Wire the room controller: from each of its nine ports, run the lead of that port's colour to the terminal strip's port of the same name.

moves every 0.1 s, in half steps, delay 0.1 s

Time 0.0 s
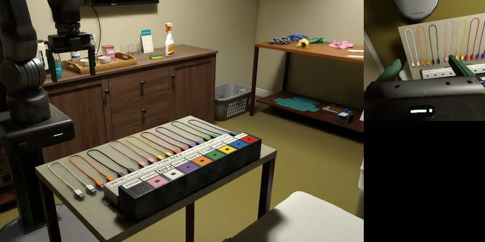C523 R418567502500600500579500562110e355469557

hold
R500494500
R500480500e500482500
R500464500e500464500
R498452501e498456501
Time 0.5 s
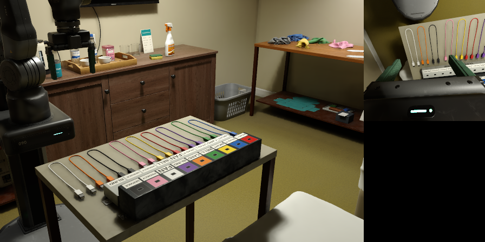C523 R418562502500600500579500562110e355465557

R498450501e496458502
R500452500e498458501
R500458500e500458500
R498462501e502458499
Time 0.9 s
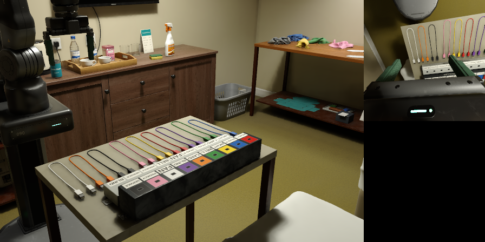C523 R418552502500600500579500562110e354456557

R498470501e505458497
R500484500e505472497
hold
hold
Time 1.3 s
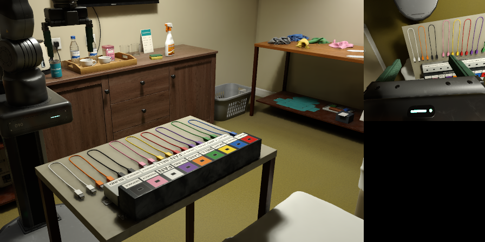C523 R418548502500600500579500562110e355450557

hold
hold
hold
B502505500
B507514501
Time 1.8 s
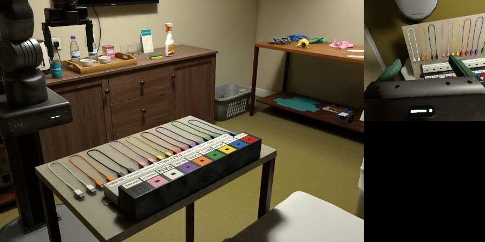C523 R418548502500600500579500562110e355450557

R503500501 B512526503
B517537504
B521546505
B524552505
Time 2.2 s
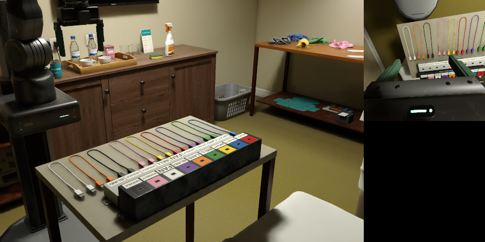C523 R431548506500600500578500563110e371450561

B526556506
B527559506
B527559506
B527558505
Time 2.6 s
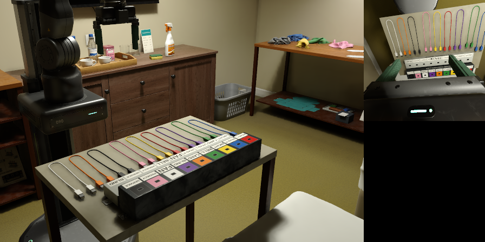C523 R459548514500600500577500564110e398450568

B525553505
B522547505
B518539504
B513529503
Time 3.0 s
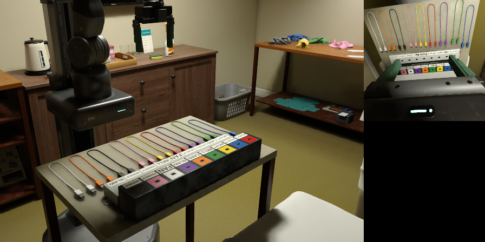C523 R484548522500600500576500565110e420450574

B508518502
B503508501
hold
hold
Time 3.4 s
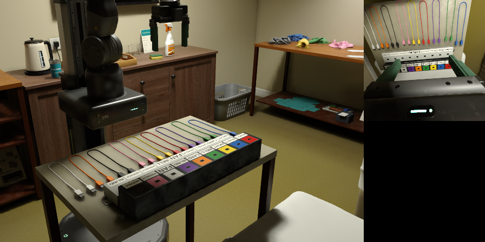C523 R491548524500600500576500565110e425450576

hold
hold
R504500490501500502460
R509500475504500505460
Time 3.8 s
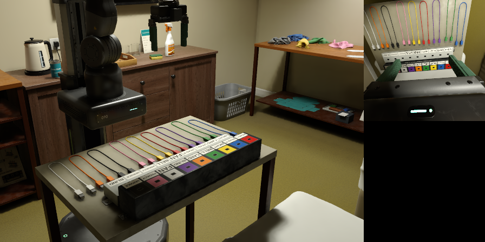C523 R491548524500600500576500565110e426450575

R518500456507500512460
R527500439511498517500
R530500427514496518500
R530504422516494517460
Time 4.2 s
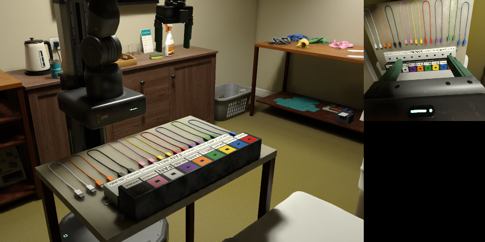C523 R495548513490599507575503566080e441452565

R529518423517494519460
R529538425519494520477
R531568424522496521500
R531596424522498521500
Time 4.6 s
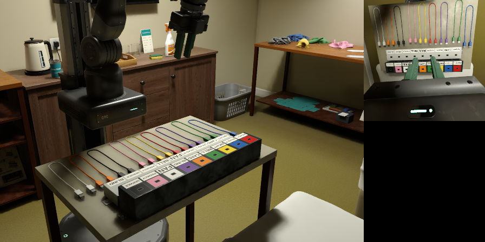C523 R502554497476595520571503570028e463463546

R529612425521500519500
R530612427519500514500
R528612428515500511500
R526606433512498508500
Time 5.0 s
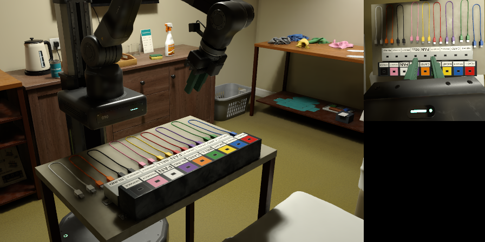C523 R509577480464587534571502571028e483485523

R519584451509498505500
R512554471505500502500
R504524488
hold
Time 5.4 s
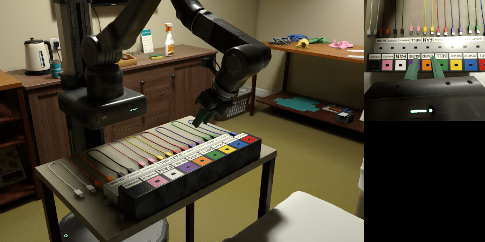C523 R513594471460583540570500571028e489500514

R498498501
hold
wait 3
R499496503
hold
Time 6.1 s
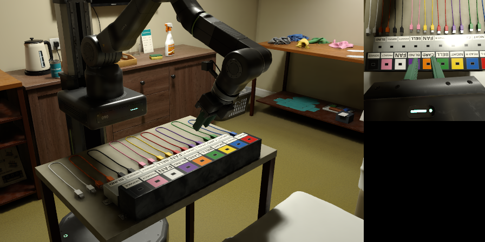C523 R513594471461583539570500571028e489499514

hold
hold
R498498501497498499500
R496498502493496494500
R488500503481492486500
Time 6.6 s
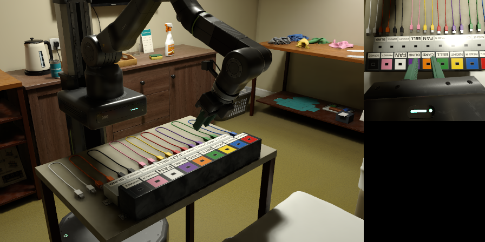C523 R513593471461585537569501572028e489498515

R476500504468486476500
R457498505461480469500
R442496507458476466500
R434498508458476466500
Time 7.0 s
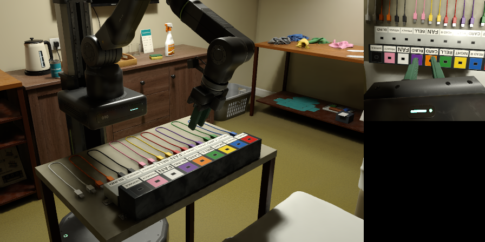C523 R506594471474596513562506578028e477479527

R432500509460476467500
R430500508461478464500
R430498510463480463500
R428498510464488461500
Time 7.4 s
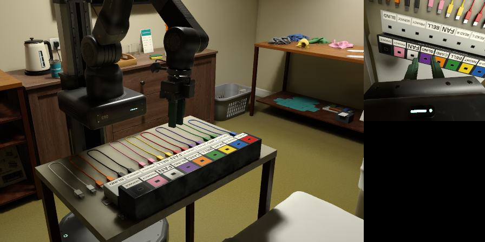C523 R492594473500598482551515585028e461465537

R430498510466494460500
R431498511470500458500
R431498511472506458500
R430498508472510460500
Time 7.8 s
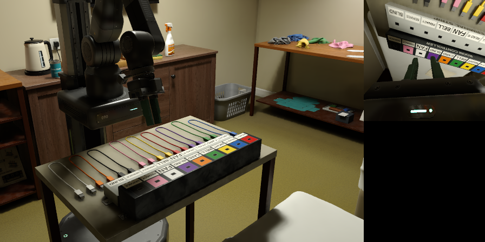C523 R477594475529587460553520582028e449461539

R429498506473512461500
R429504506474514463500
R432518509479512465500
R440550508488512466500
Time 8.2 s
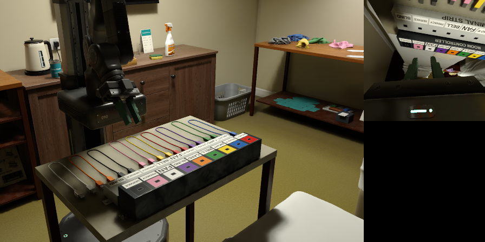C523 R461594477546567442566518573028e444467523

R452578505495512467500
R470600502503510475500
R486608504508506482500
R497588503507502491500
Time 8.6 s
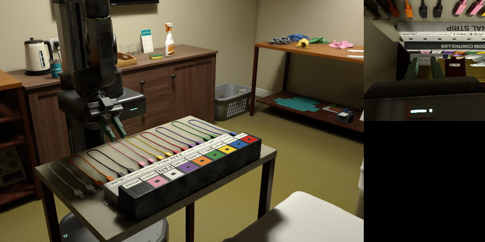C523 R453612478554557438574505568028e440496490

R499560503506500498500
R501530502
hold
hold
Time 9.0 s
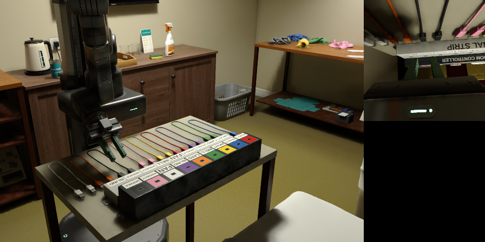C523 R452624478555557439574500567028e441506483

hold
R502528504502498499500
R502556504502496499500
R501564502
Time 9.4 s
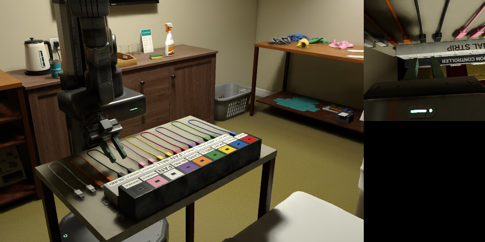C523 R453628478556558440573500568028e440513480

R499552503500498500500
R499530503
R499510503
hold
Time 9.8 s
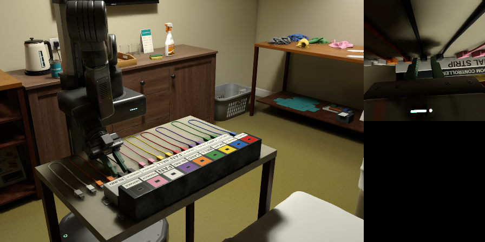C523 R453637478557558441572500569028e440522476

R501500502
R501500502500500500472
hold
hold
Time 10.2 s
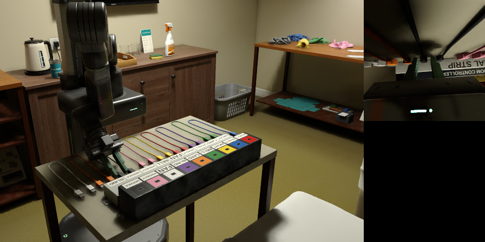C523 R453637478557558441572499569028e440522476

hold
hold
hold
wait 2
R501480502499500503500
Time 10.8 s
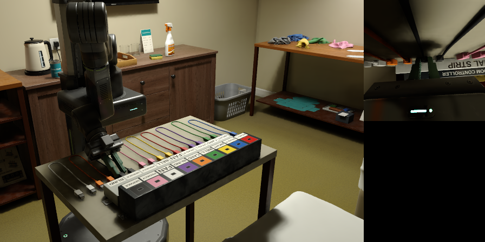C523 R453637478557558441572500569015e440522476

R498460501499500507500
R489438494503500518500
R475426482508500529500
R452432464511508537500
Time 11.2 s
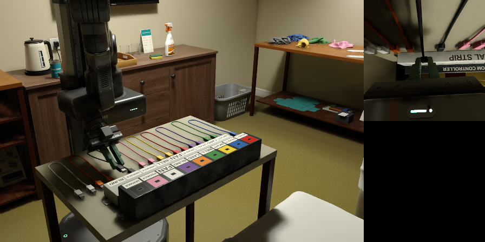C523 R450626476549566443572507569015e441501487

R432452446514516540500
R423474435522522536500
R419490430527526534500
R421500425530524531500
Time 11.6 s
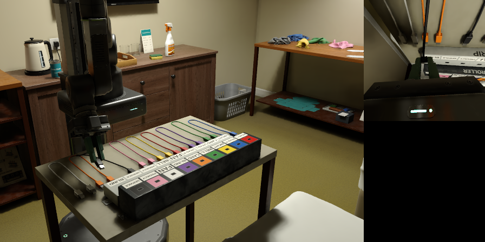C523 R435619463522583449578517561015e436480503

R438500424534518529500
R491500443538506528500
R549500467540494529500
R587500490545490529500
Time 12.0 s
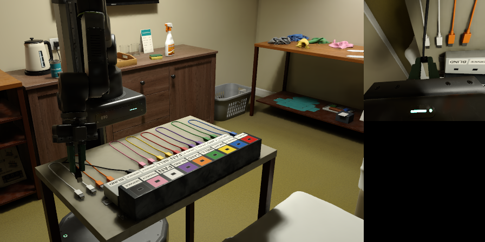C523 R432619451501596472577517561015e439479505

R599502513549490529500
R604500526551494529500
R604498532553500528500
R600498532552504530500
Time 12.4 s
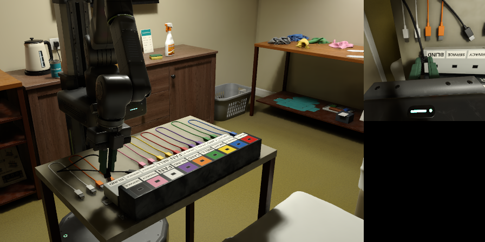C523 R454619455480598508572509569015e458487503

R591500531551506529500
R569500525546508526500
R544500518537510521500
R520500511523508514500
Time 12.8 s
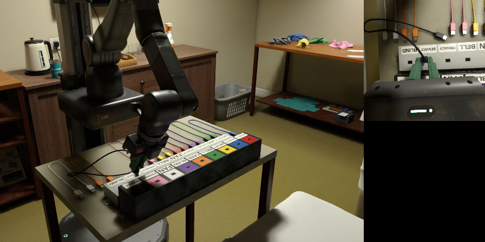C523 R469619459464584539574501567015e472503498

hold
hold
hold
R501500502500500500500
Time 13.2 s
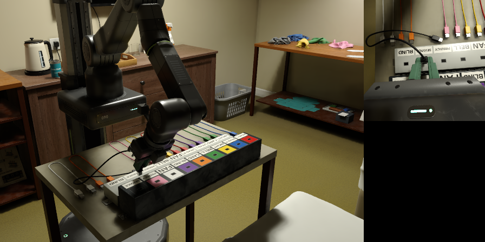C523 R470619460462582543575500566015e473505496

hold
hold
R498506501
R499516498
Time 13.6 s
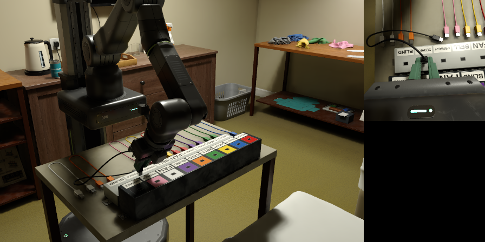C523 R470620460462582543575500566015e473506496

R499520498
R498520501
R499520503
R500524504
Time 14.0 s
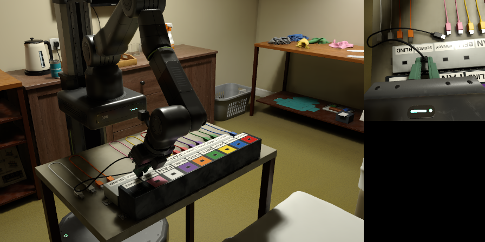C523 R470624459462582543575500566015e474509495

R498526505
R498530505
R496526506
hold
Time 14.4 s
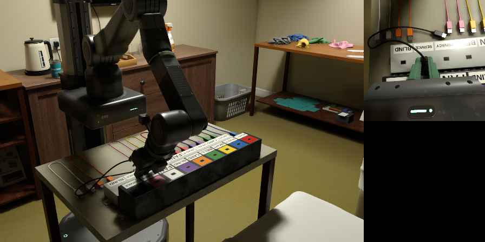C523 R470626459461581544575500566015e475511494

R498516505
R499502503
R499500503
R499498503
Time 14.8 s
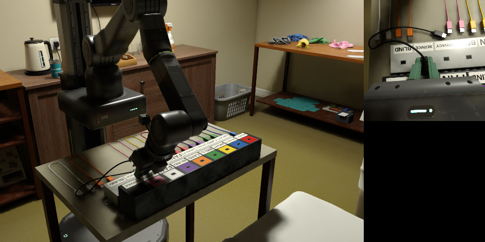C523 R470626459461581544575500566015e474511494

hold
hold
R499498503499500498513
hold
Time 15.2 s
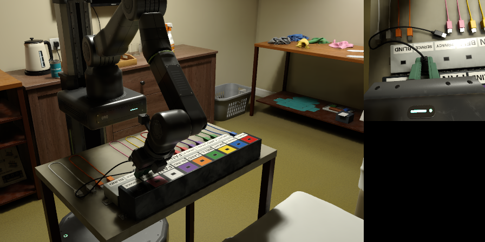C523 R470626459462582543575500566015e474510494

hold
hold
hold
hold
R502494499
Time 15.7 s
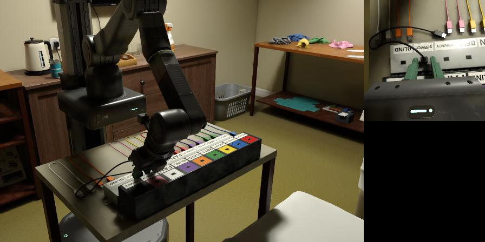C523 R470626459462582543575500566028e474510494

R510480492495500498500
R514462486493498494500
R515442485493496488500
R512436486495492478500
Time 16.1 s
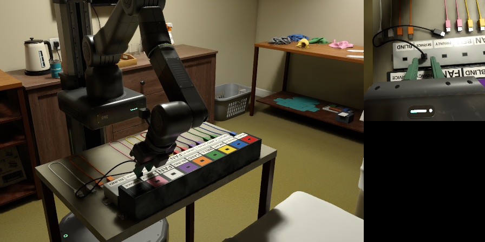C523 R473619457466585540574499567028e473504497

R507446495502484462500
R502464504510476452500
R495482515513472449500
R492494527513470449500
